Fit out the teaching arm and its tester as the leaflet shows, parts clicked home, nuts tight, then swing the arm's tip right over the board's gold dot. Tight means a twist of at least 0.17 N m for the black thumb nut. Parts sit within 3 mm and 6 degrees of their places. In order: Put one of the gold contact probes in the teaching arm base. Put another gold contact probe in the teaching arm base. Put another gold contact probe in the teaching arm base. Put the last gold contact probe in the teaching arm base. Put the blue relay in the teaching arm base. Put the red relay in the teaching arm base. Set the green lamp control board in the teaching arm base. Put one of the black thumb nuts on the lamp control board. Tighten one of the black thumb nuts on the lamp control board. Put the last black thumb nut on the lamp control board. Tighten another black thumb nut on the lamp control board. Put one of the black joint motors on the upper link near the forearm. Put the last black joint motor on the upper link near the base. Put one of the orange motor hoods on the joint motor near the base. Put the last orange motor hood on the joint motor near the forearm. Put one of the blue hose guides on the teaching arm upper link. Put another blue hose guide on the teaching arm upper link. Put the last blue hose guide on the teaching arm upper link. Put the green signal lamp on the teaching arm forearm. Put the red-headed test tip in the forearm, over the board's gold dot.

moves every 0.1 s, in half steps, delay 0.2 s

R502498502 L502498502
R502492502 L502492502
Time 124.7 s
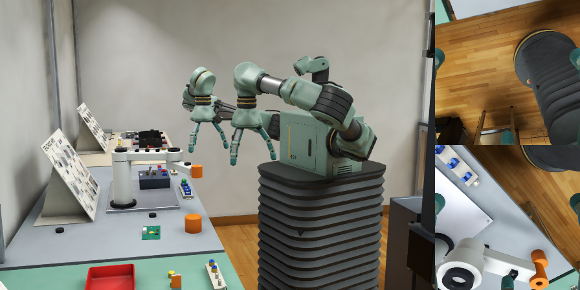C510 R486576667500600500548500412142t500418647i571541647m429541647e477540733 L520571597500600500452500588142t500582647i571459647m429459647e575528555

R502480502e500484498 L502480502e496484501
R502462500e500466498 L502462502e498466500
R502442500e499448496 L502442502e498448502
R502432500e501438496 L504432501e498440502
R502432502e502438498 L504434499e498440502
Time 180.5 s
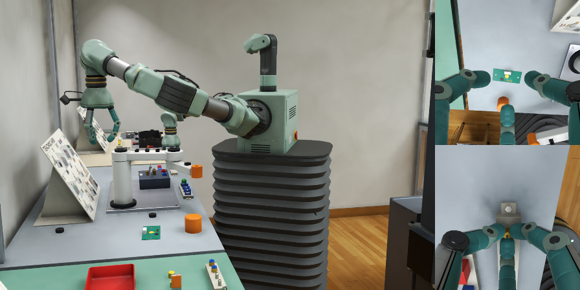C510 R441625813500600500594499467006t500489647i510506647m491505647e510551809 L411555587500600500430500571045t500530647i526485646m474485646e471521559

hold
R502490500
R502480500
R502464502500502502500
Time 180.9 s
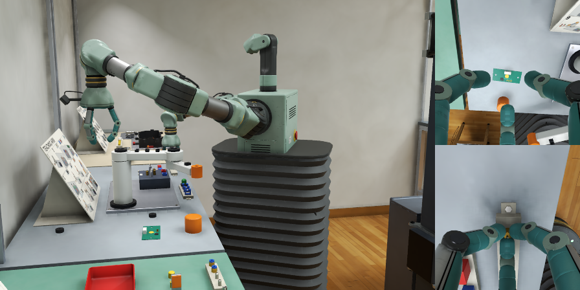C510 R441625812500600500594499467006t500489646i510506647m491505647e510551809 L411555587500600500430500571045t500530647i526485646m474485646e471521559

R502452498500500502500
R499446482500494502500
R495448458500484500500
R484442419500470500500
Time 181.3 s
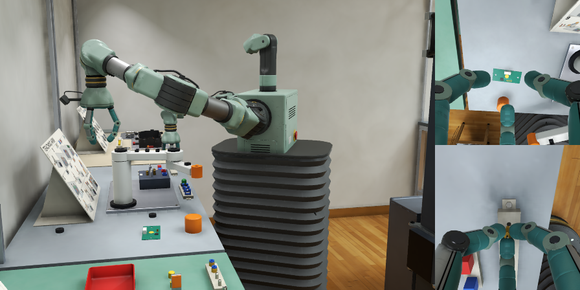C510 R441620812500600500594500467006t500489646i510505647m491505647e511548810 L411555587500600500430500571045t500530647i526485646m474485646e471521559

R476436384500458500500
R470428357500446500500
R467428341500442500500
R468430333500438500500
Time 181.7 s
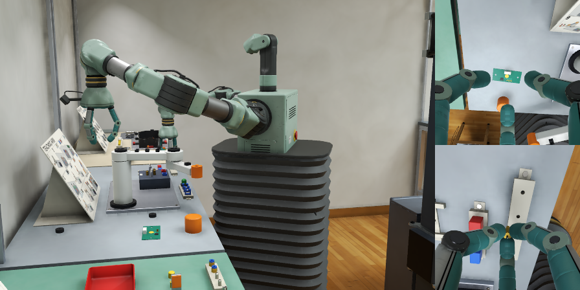C510 R438612800500600500598500482006t500489646i510505647m491505647e509543808 L411555587500600500430500571045t500530647i526485646m474485646e471521559

R467436329500436500500
R467444327500434500500
R464454326500434498500
R464468324500434498500
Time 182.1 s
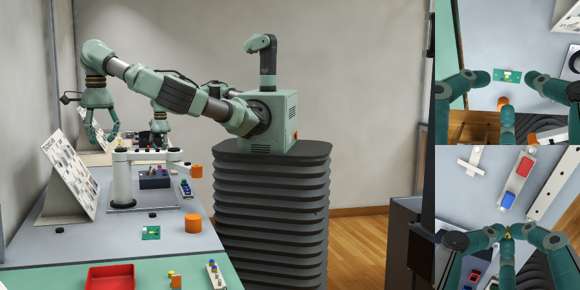C510 R432601774500600500599500516006t500489646i510505647m491505647e500536801 L411555587500600500430500571045t500530647i526485646m474485646e471521559

R464486326498436500500
R469518343498442500500
R476546368498450500500
R485562411498466500500
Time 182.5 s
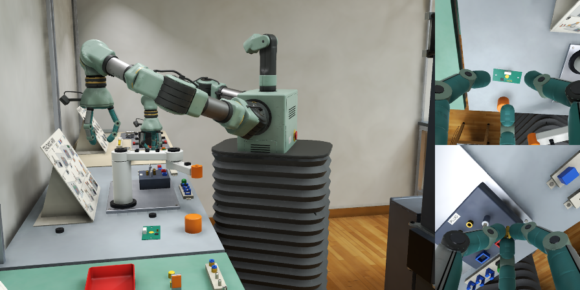C510 R426597747500600500587499549006t500489646i510505647m491505647e487531786 L411555587500600500430500571045t500530647i526485646m474485646e471521559

R494560450
R499540480
hold
hold
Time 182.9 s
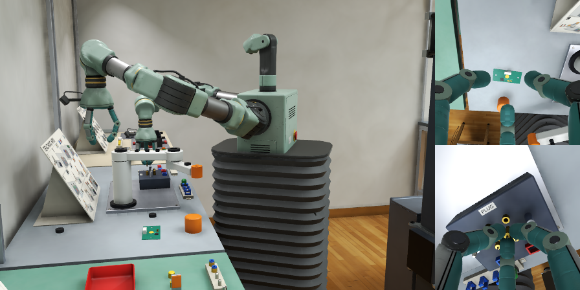C510 R423606732501600500577499564006t500489646i510505647m491505647e479536775 L411555587500600500430500571045t500530647i526485646m474485646e471521559

hold
hold
hold
R502498502
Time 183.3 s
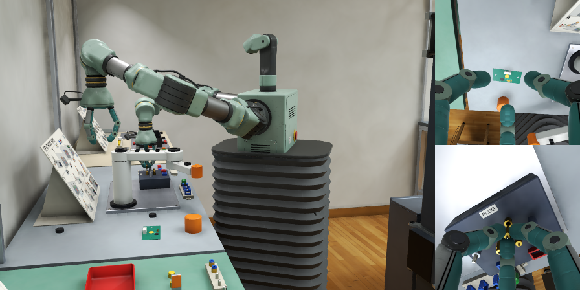C510 R423608732500600500576500565006t500489646i510505647m491505647e478538775 L411555587500600500430500571045t500530647i526485646m474485646e471521559

hold
R503498504
hold
Ri493495496m507497496
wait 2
R505504503500498502500t500508496i490493493m511495494
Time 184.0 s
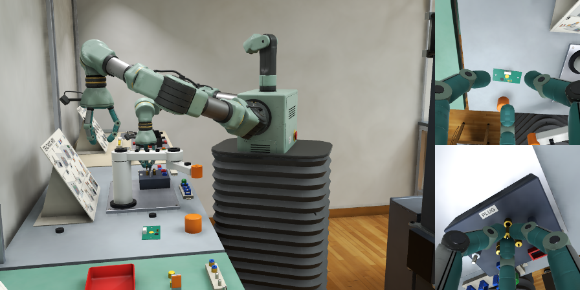C510 R423608732500600499576500565006t500489646i510505647m491505646e478538775 L411555587500600500430500571045t500530647i526485646m474485646e471521559

R505508503501498504500t500510495i487491492m513493493
R505512503m513493492
R504514501i487492492
R504516501
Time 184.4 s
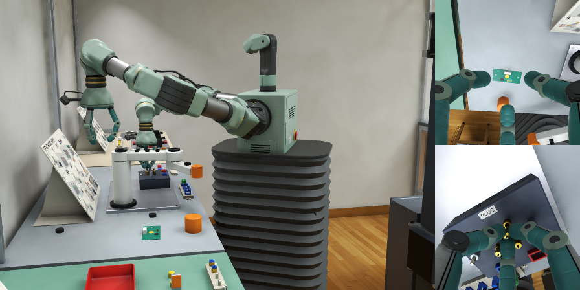C510 R423609732500600500576500565005t500489646i510505646m492505646e479538775 L411555587500600500430500571045t500530647i526485646m474485646e471521559

R504516501
R502518502
R502520502
R503520504
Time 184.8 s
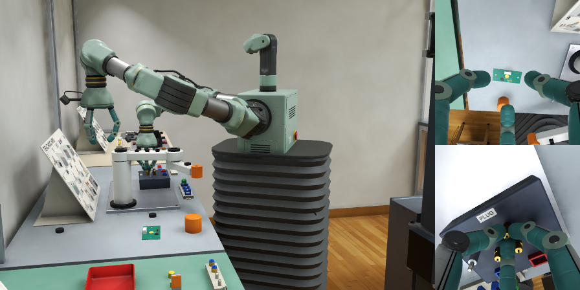C510 R423611732499600500576501565004t500489646i509504646m492505646e479540776 L411555587500600500430500571045t500530647i526485646m474485646e471521559

hold
R505514503
hold
Rt500510495i487494492m511492493
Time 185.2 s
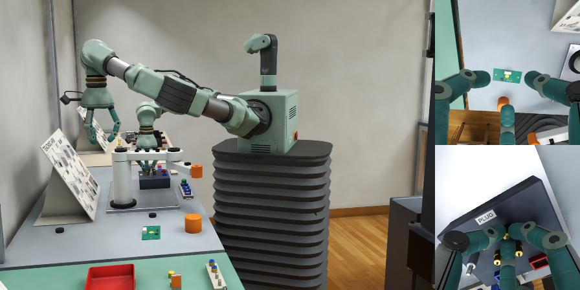C510 R423612732499600500576501565004t500489646i509504646m492505646e479541776 L411555587500600500430500571045t500530647i526485646m474485646e471521559

hold
hold
R504500501
R504494501
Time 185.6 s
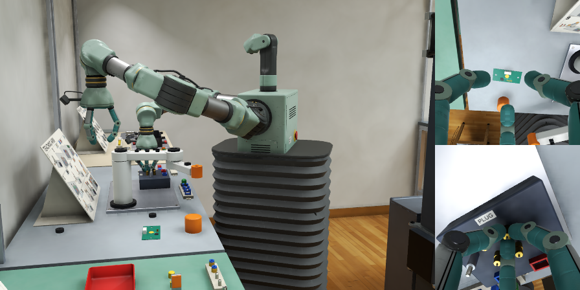C510 R423612732498600500576501565004t500489646i509505646m492505646e479541776 L411555587500600500430500571045t500530647i526485646m474485646e471521559

R502492502
hold
hold
hold
Rt500505498i493497497m506496497
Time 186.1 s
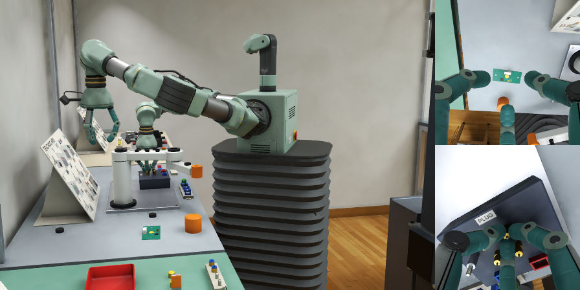C510 R423612732499600500576501565005t500489646i509505646m491505646e479541776 L411555587500600500430500571045t500530647i526485646m474485646e471521559

R504496501t500501500i499500500m501500500
Rt500499500i501501500m499501500
Rt500497499i502501499m498501499
Rt500497499i503501499m497501499
hold
R502498502i502501500m497501500
Rt500499501m498501501
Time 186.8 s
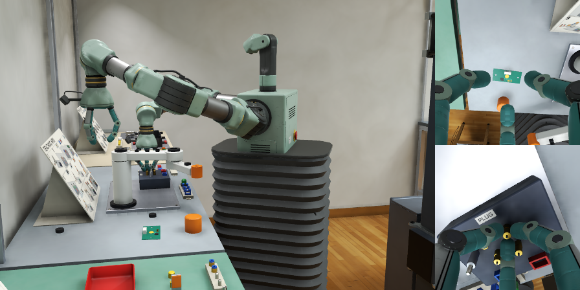C510 R423612732499600500576501565010t500486646i512506646m489506646e479541776 L411555587500600500430500571045t500530647i526485646m474485646e471521559

Ri501501501
hold
R504496501t500499500
R504488501i500501500
R504478501
R502466502
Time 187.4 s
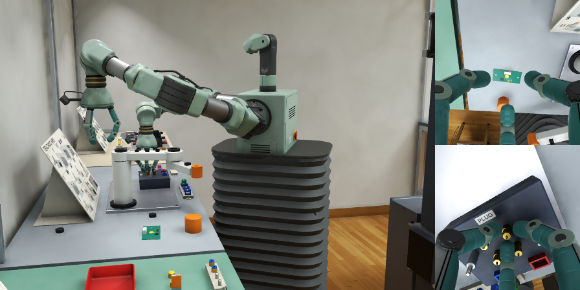C510 R423612732499600500576501565016t500484647i514508647m486508647e479541776 L411555587500600500430500571045t500530647i526485646m474485646e471521559

R504450499t500492500i507504500m493504500e502480498
R508428497t500484500i514508500m485509500
R511420494t500482500i516509500m484510500
R517422491502500498500t500488500
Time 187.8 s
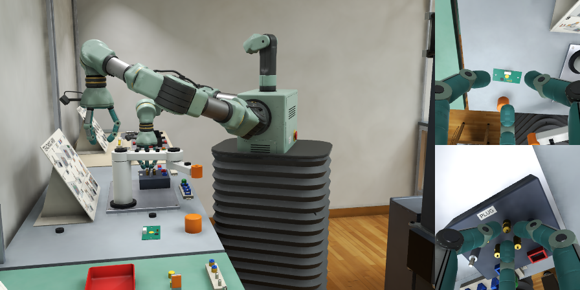C510 R423608732499600500576501565019t500482647i515509647m485508647e479538776 L411555587500600500430500571045t500530647i526485646m474485646e471521559

R515440491
hold
Rm499500500
hold
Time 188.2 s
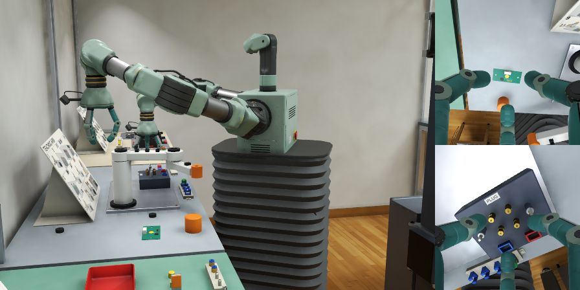C510 R425596731499600500576500565054t500464647i530517647m470518647e480531775 L411555587500600500430500571045t500530647i526485646m474485646e471521559

R504496501
hold
hold
R507502515500506500500
R508510533500510500500
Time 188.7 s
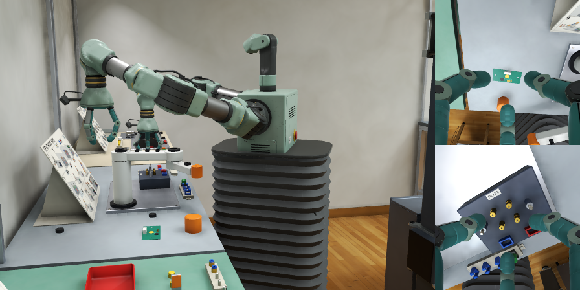C510 R425595731500600501576500565056t500464647i531518647m469518647e480530775 L411555587500600500430500571045t500530647i526485646m474485646e471521559

R514524569500520500500
R519536598498528500500
R526548627498538500500
R528554643498542500500
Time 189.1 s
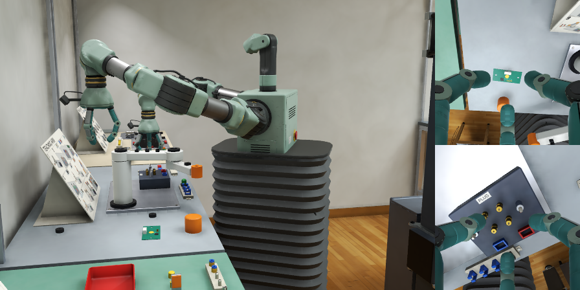C510 R426597736500600501580500560056t500464647i531518647m469518647e481531778 L411555587500600500430500571045t500530647i526485646m474485646e471521559

R530558651500546500500
R530560651500546500500
R528562643500544500500
R526560631500540500500
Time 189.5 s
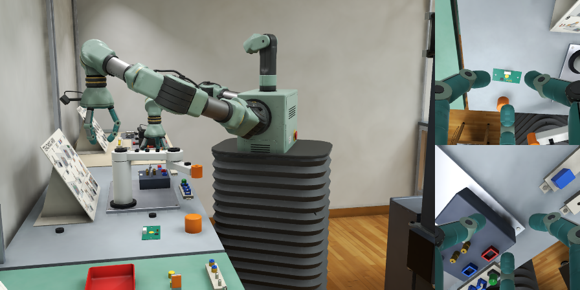C510 R430605758500600500591500541056t500464647i531518647m469518647e490536791 L411555587500600500430500571045t500530647i526485646m474485646e471521559

R522550604500530500500
R517540574502520500500
R511524541502512502500
hold
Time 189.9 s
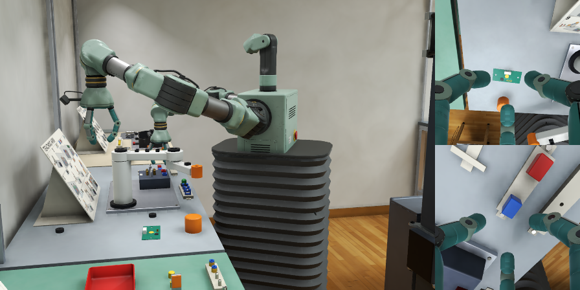C510 R433615778500600499598500521056t500464647i531518647m469518647e499543801 L411555587500600500430500571045t500530647i526485646m474485646e471521559

hold
hold
hold
R502510502t500502499i498499499m502499499
R502522502t500507498i492495498m508496498
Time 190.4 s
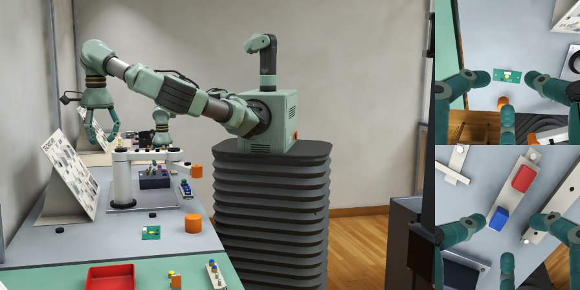C510 R434617781500600500598500518056t500464647i531518647m469518647e501545803 L411555587500600500430500571045t500530647i526485646m474485646e471521559

R502534502t500502500i498499500m503499500
R502536500t500506499i493496498m507496498
R502528500t500500501i499499500m501499500
Rt500499501i502501501m498501501
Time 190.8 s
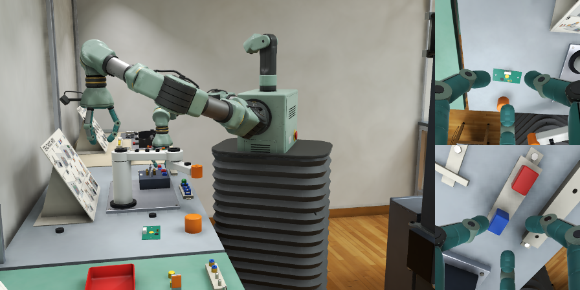C510 R434620781500600500598500518046t500468646i526515645m474515646e500546802 L411555587500600500430500571045t500530647i526485646m474485646e471521559

hold
Rt500503500i499499501m501499501
Rt500505500i496498500m504498500
Rt500505500i496498500
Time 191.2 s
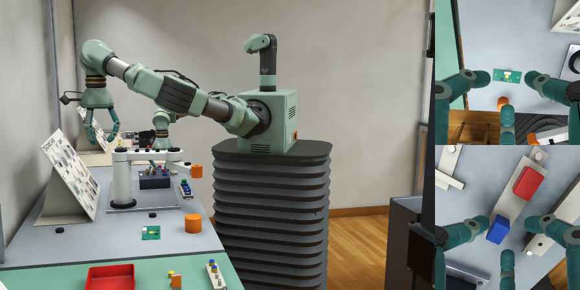C510 R434624781500600500598500518047t500468647i527515646m473516646e500549802 L411555587500600500430500571045t500530647i526485646m474485646e471521559

Rt500505500i496498500m504498500
Rt500501500i496498500m504498500
Rt500499500i496498500m504498500
R504498501i496498500m504498500
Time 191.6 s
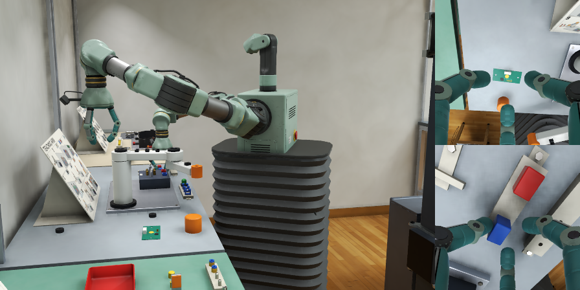C510 R434624781499600500598500518037t500473647i523513646m477513646e500549802 L411555587500600500430500571045t500530647i526485646m474485646e471521559

Ri496498500m504497500
Ri496498500m504497500
Ri496498500m504497500
Ri496497500m504498500
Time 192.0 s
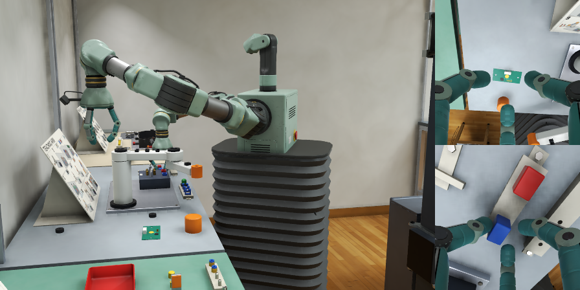C510 R434624781500600500598500518031t500472647i519511646m482511646e500549802 L411555587500600500430500571045t500530647i526485646m474485646e471521559

Ri496497500m504498500
Ri496497500m504498500
Ri496498500m504498500
Ri496498500m504497500
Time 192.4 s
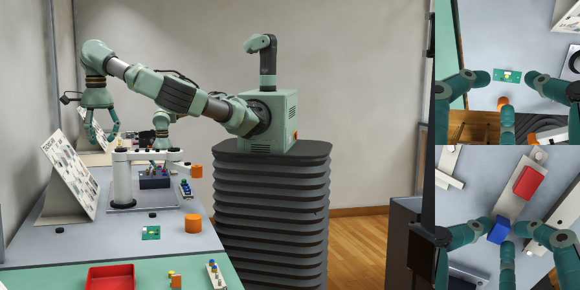C510 R434624781500600500598500518024t500472647i514508647m486508647e500549802 L411555587500600500430500571045t500530647i526485646m474485646e471521559

Ri496498500m504497500
Ri496497500m504497500
Ri495497500m505498500
Ri495497500m505497500
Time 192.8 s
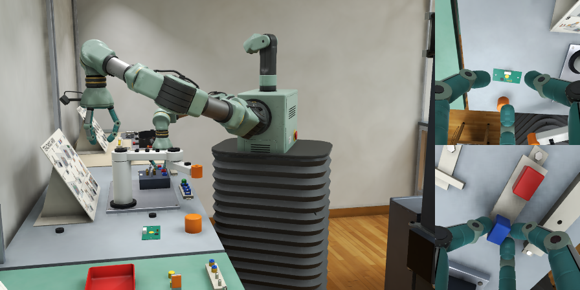C510 R434624781500600500598500518017t500472647i510506647m491505647e500549802 L411555587500600500430500571045t500530647i526485646m474485646e471521559

Rt500504499i496498498m504498498
Rt500510497i491495493m510495493
Rt500514494i485492488m515492488
Rt500514494m516491488
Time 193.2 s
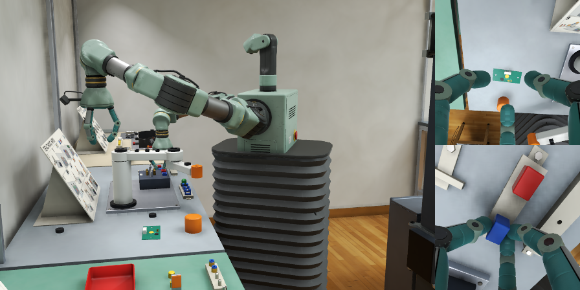C510 R434624781500600500598500518013t500472647i507503648m493503648e500549802 L411555587500600500430500571045t500530647i526485646m474485646e471521559

Rt500514495i484491490
hold
hold
hold
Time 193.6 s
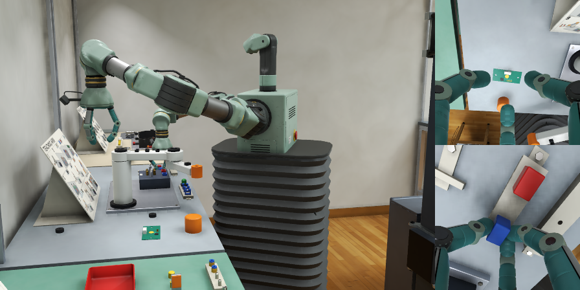C510 R434624781500600500598500518010t500474646i506503646m495503646e500549802 L411555587500600500430500571045t500530647i526485646m474485646e471521559

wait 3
R504490499
R504484499
R504472499
R506464497
R507456483498500498500
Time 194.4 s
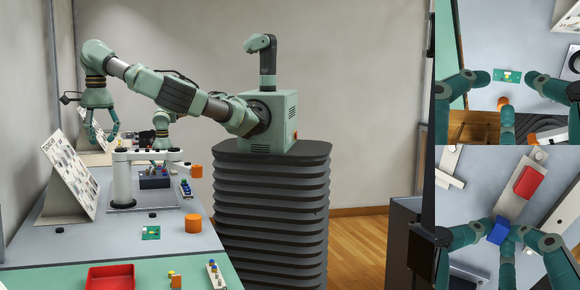C510 R434623781500600500598500518010t500474646i506503646m494503646e500548802 L411555587500600500430500571045t500530647i526485646m474485646e471521559

R511452460497498496500
R517446422497498492500
R523438386496498490500
R528434357496500489500
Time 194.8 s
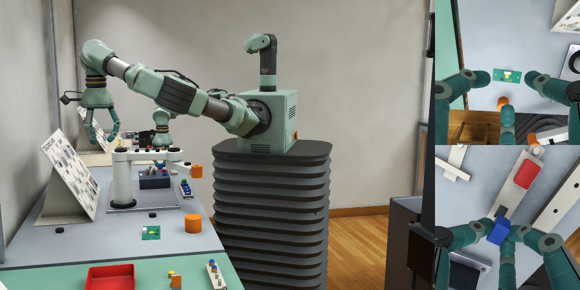C510 R435617779500600500598500518010t500474646i506503646m494503646e500545802 L411555587500600500430500571045t500530647i526485646m474485646e471521559

R532434342496500489500
R535440334496500487500
R537448334496500487500
R536468340496500487500
